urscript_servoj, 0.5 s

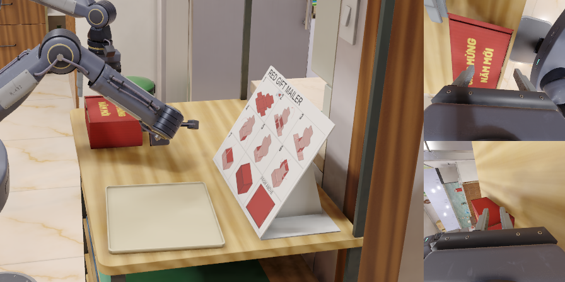R joints -11 54 -27 74 68 80 -36, 580 -48 56, 0 91 -42, 0 -42 -91, 25. L joints -42 31 -18 85 -7 77 -56, 440 43 137, -7 -1 -100, -99 -10 7, 90. Torso joints 384. Base. Camera 257 -1865 816, 24 88 -40, 97 -25 3
servoj([-0.1924, 0.9457, -0.4754, 1.2851, 1.1861, 1.4035, -0.6269]) # right
rq_move(197) # right
servoj([-0.7328, 0.5460, -0.3183, 1.4827, -0.1150, 1.3520, -0.9798]) # left
rq_move(47) # left
set_torso([0.384])
set_base([0.000, 0.000, 0.0000])

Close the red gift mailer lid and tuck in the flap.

servoj([-0.3657, 0.7088, -0.6810, 1.3727, 0.8556, 1.3915, -0.4696]) # right
rq_move(92) # right
servoj([-0.7222, 0.2828, -0.4660, 1.6175, -0.2056, 1.3854, -0.6872]) # left
set_base([0.000, 0.000, 0.0001])
